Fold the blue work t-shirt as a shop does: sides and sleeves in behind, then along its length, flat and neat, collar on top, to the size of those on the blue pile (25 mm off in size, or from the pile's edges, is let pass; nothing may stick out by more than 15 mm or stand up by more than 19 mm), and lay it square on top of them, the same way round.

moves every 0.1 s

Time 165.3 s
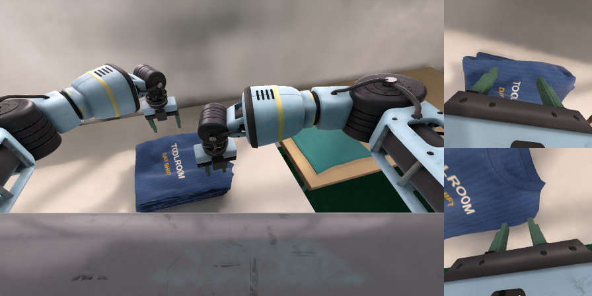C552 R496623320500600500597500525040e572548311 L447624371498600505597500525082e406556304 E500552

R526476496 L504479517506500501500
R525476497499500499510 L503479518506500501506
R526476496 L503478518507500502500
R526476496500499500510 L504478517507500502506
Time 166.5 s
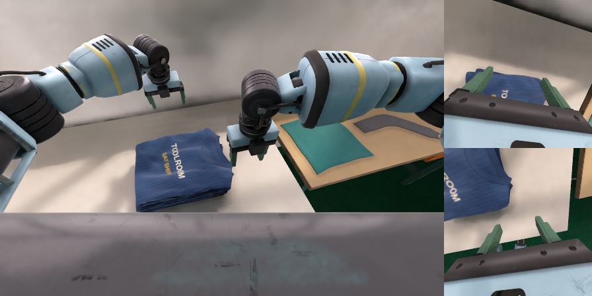C552 R518602318500600500597500524070e594536305 L450605386494597525596498529098e412548307 E500552

R509498507500508500500 L504503499500481494500
R508498508500508500500 L503503499500481494500
R508498508500507500500 L503503499500482494500
R508498507500507500500 L504503499500482494496
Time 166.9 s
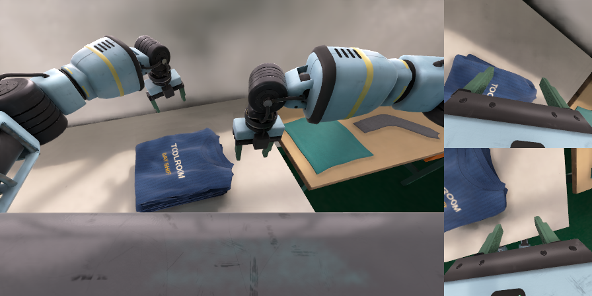C552 R522601321500600499599500513067e597536304 L452606386496597524583490555097e412549307 E500552

R508498506500507500500 L504503499500481494500
R508497507500507500500 L504502499500481494500
R508497507500507500500 L504502499500482494500
R508498507500507500497 L504502499500482494497
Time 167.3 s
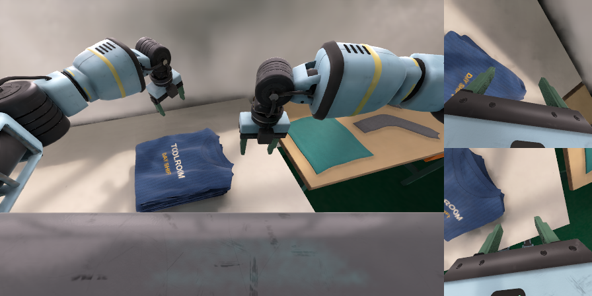C552 R525600324500600499600500502067e599535303 L453607385498597523563483576093e413550307 E500552

R508498507500508500500 L504503498499482494500
R508498507500508500500 L504503499499482494500
R508497507500507500500 L504503499499482494500
R508497507500507500500 L503502499499482494497
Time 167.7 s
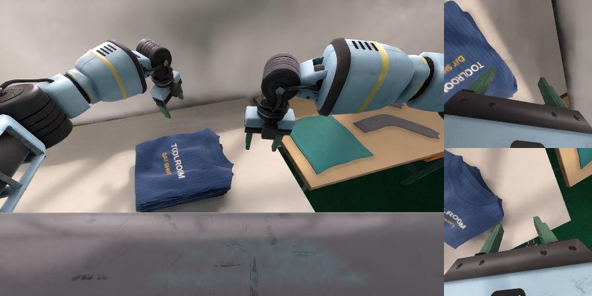C552 R529599327500600499600500491064e602535302 L455608385501598522538479590090e413552307 E500552

R507498507500507500500 L503502499499481494500
R507498507500507500500 L504502499499481494500
R508498507500507500500 L504503499499482495500
R509497507500507500497 L504503499498482495496
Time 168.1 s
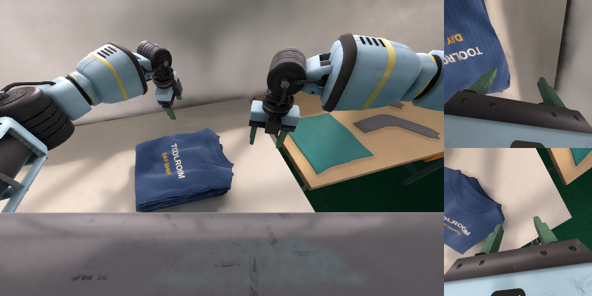C552 R532598330500600499598500480064e604535301 L457609384504598521510479597087e413553307 E500552

R508498507500507500500 L504503499498482494500
R508498507500507500500 L504502499498481494500
R508498507500507500500 L503502499498481495500
R508497507500507500500 L504502499498482495497
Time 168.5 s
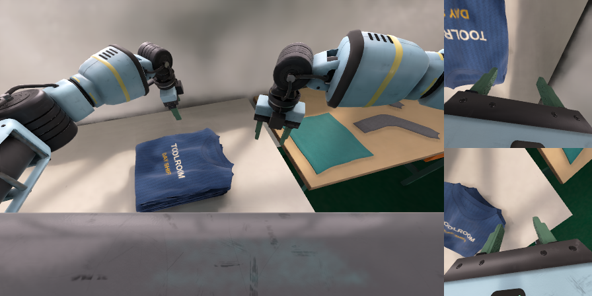C552 R536597333500600499595500470061e605534300 L458610384506598520480482596083e414554307 E500552

R508497507500508500500 L504502499498482495500
R508498507500507500497 L504502499498481495500
R508498507500507500500 L503503499498481495500
R508498507500507500500 L503503499498482495497
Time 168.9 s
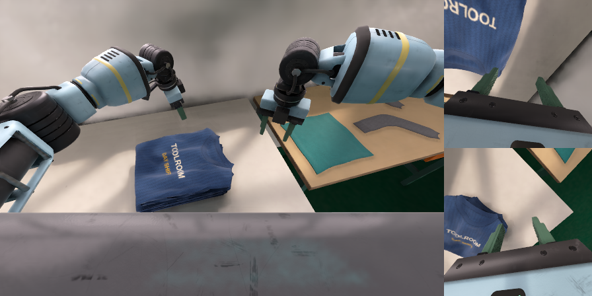C552 R539595336499600499591500459058e607534299 L460611383509598519453487587080e414556307 E500552

R508497507500507500500 L504502499498482495500
R508497507500507500500 L504502499498482495500
R508498507500507500500 L504502499497482495500
R508498507500507499500 L503502499497481495496
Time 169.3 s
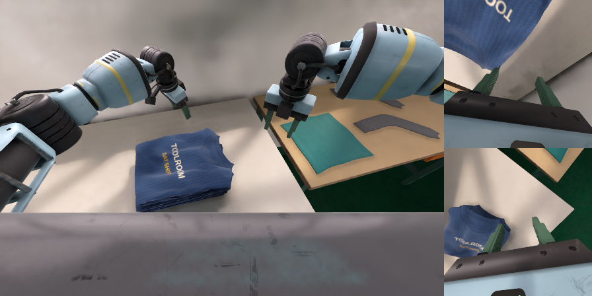C552 R543594339499600499587500450058e608534298 L462612383511598518430495572077e415557307 E500552

R508498507500508499500 L504502499497481495500
R508498507500507500497 L503503499497482495500
R508498507500507500500 L504503499497482495500
R508497507500507500500 L504502499497482495497
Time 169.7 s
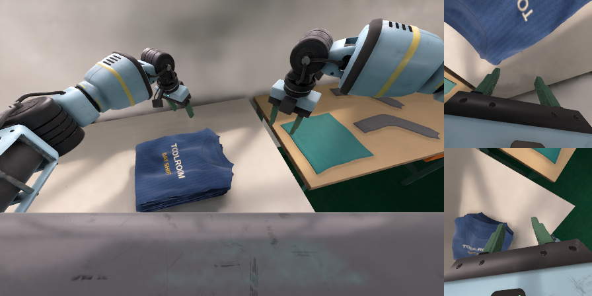C552 R546594342500600499581500442055e609534297 L463613383513598517415502552073e415558307 E500552

R508497507501507500500e502495498 L504502499496482495500
R508497507501507500500 L504502499496481495500
R508497507500507500500 L504502499496481495500
R508498507499508500497 L504502499496482495497
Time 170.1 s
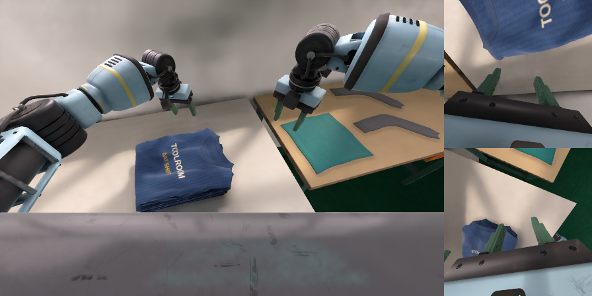C552 R550592345500600500574500432055e610532297 L465614382516597516403513522070e416559307 E500552

R508498507500508500500 L504503499496482496500
R508498507500507500500 L504503499496482496500
R508498507500507500500 L504502498496482496500
R508498506500507500500 L503502499496482495496
